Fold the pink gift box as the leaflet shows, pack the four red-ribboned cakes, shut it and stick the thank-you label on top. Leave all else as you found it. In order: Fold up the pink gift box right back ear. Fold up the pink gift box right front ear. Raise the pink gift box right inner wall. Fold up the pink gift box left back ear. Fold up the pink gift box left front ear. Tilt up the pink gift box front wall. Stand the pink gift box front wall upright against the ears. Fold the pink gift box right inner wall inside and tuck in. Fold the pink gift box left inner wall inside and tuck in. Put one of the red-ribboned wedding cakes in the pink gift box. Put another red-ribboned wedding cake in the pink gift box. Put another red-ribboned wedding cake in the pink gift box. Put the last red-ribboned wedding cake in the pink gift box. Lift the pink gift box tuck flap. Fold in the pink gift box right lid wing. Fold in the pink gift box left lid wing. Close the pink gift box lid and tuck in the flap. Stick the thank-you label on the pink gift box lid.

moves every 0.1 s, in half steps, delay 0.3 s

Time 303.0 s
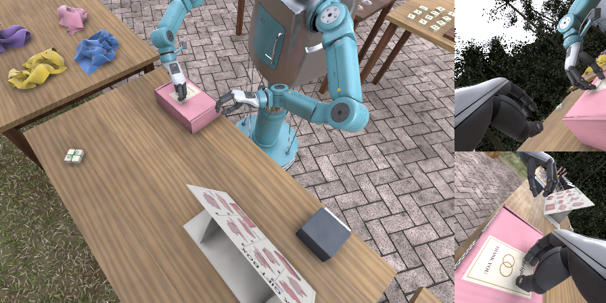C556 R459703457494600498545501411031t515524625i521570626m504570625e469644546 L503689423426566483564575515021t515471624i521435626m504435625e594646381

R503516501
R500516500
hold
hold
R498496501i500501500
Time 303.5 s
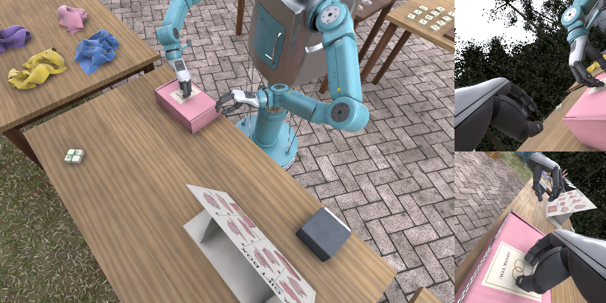C556 R463703462494600498545501411031t515524625i521570626m504570625e468644551 L503689423426566483564575515021t515471624i521435626m504435625e594646381

R501486504
R517484517
R530492529
R525504525
R510512509
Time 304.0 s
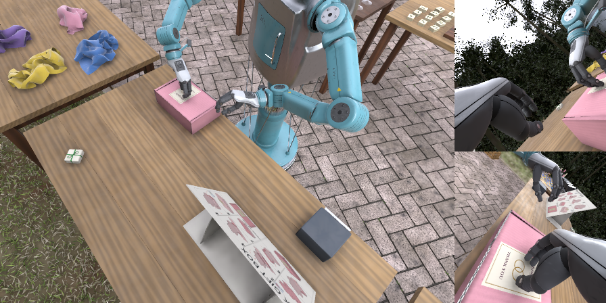C556 R463703462494600498545500411031t515524625i521570625m504570625e468644552 L503689423426566483564575515021t515471624i521435626m504435625e594646381

R502516499
R500516500
R501510502
R499506503
R499494503
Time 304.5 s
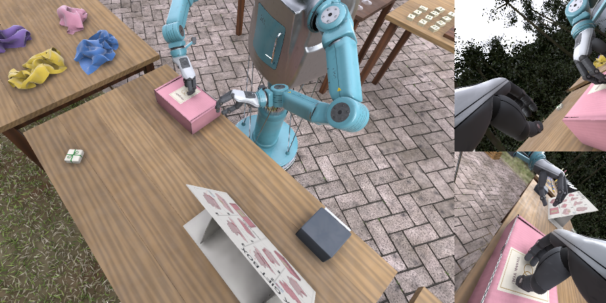C556 R467703466494600498545501411031t515524625i521570625m504570625e467644557 L503689423426566483564575515021t515471624i521435626m504435625e594646381

R501484504
R517482517
R532492528e496490534
R525506525e497496525
R510514509
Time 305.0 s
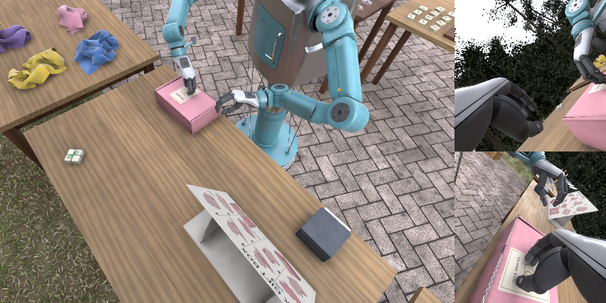C556 R468702466494600498545501411031t515524625i521570625m504570625e467644557 L503689423426566483564575515021t515471624i521435626m504435625e594646381

R500516500
R500516500
hold
R501504502
R501494502
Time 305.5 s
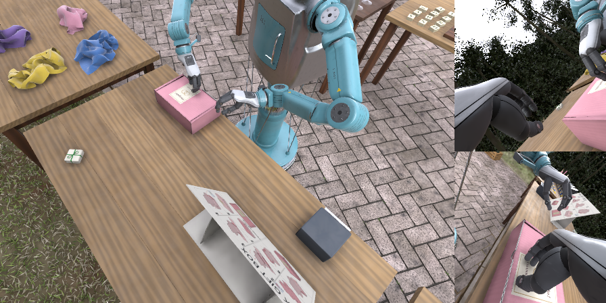C556 R472704470494600498545501411031t515524625i521570625m504570625e467644562 L503689423426566483564575515021t515471624i521435626m504435625e594646381

R501480502
R498464501
R497460503
R497474503
R498490501
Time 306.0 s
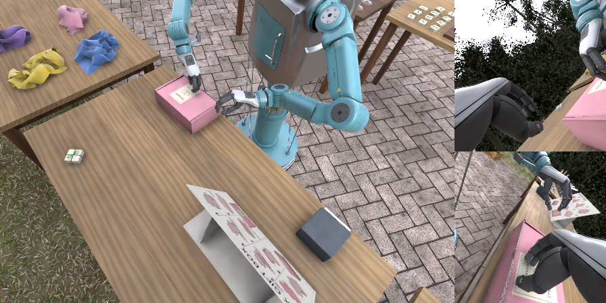C556 R472702470494600498545501411031t515524625i521570625m504570625e467643562 L503689423426566483564575515021t515471624i521435626m504435625e594646381

hold
hold
hold
R486474520t500495500i500505500m500505500 L501496497t500506500i500494500m500494500
R470450539499502498500t500489500i500510500m500511500 L502494493t500512500i500489500m500489500
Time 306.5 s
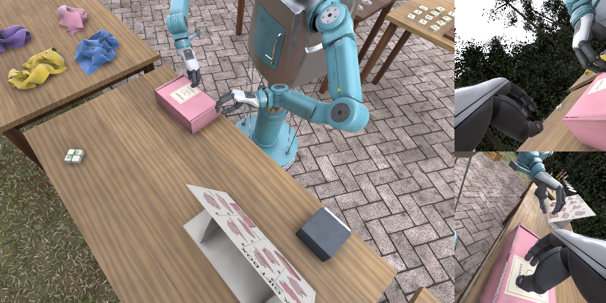C556 R472697471494600498545501411031t515524625i521570625m504570625e466641563 L503689423426566483564575515021t515471624i521435626m504435625e594646381

R457446555497512497500t500484500i500515500m500515500 L503490490t500516500i500485500m500484500
R452460564496522495500t500483500i500517500m500517500e505474569 L502490489t500517500i500483500m500483500
R447468568496528495500t500482500i500517500m500517500 L502492489t500518500i500483500m500483500
R447470568495528493500t500487500i500512500m500513500 L500492489i500488499m500488500
R449472567495528493500 L500492489
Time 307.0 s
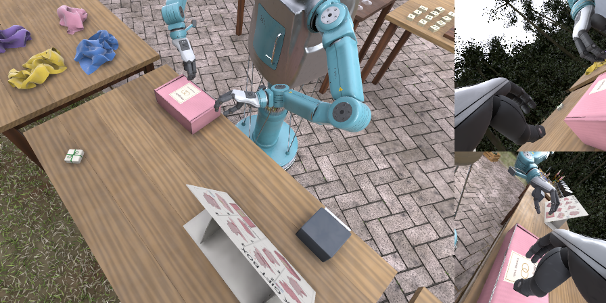C556 R466689477495600497542499409051t515514625i521580626m504580625e466637570 L503688422426566483564575515042t515482624i522425626m504424625e595645381

R447470568497528493500 L502490489
R447472568497528493500 L503492490
R449474562496526495500 L503492490
R466482541497518497500
hold
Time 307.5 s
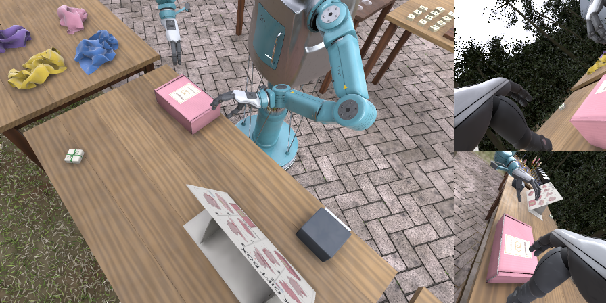C556 R453681495499600494518494402088t515496625i521598626m504598626e469633588 L503685419426566483564575515077t515499624i522407625m504407625e598642380

hold
hold
hold
hold
hold
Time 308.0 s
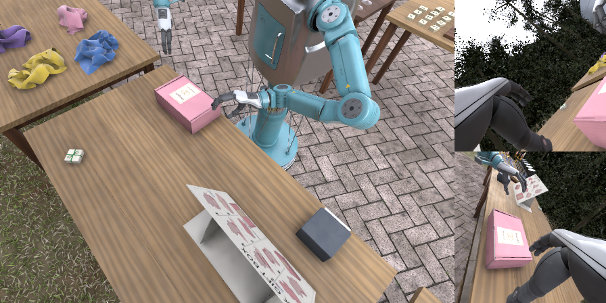C556 R446677503501600491505491401088t515495625i521598626m504598626e472631595 L504684418426566483564575515078t515500624i522407625m504407625e599640380

hold
hold
hold
hold
hold
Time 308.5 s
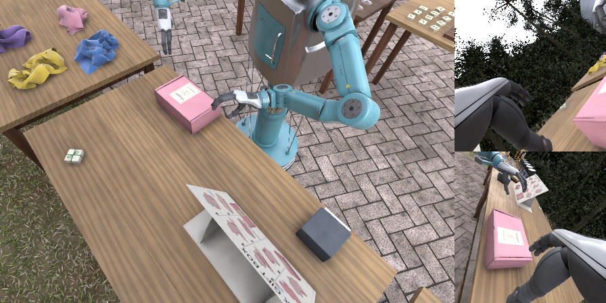C556 R446677503501600492505492400088t515495625i521598626m504598626e472631595 L504684418426566483564575515078t515500624i522407625m504407625e599640380

hold
hold
hold
hold
hold
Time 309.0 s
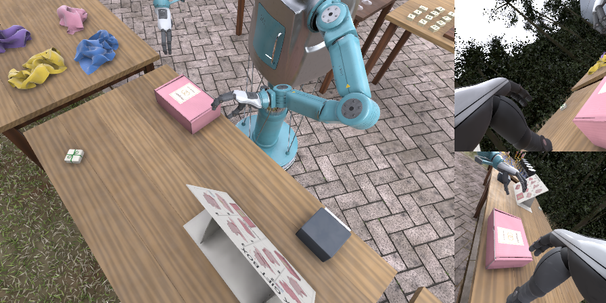C556 R446677503501600492505492400088t515495625i521598626m504598626e472631595 L504684418426566483564575515078t515500624i522407625m504407625e599640380

done
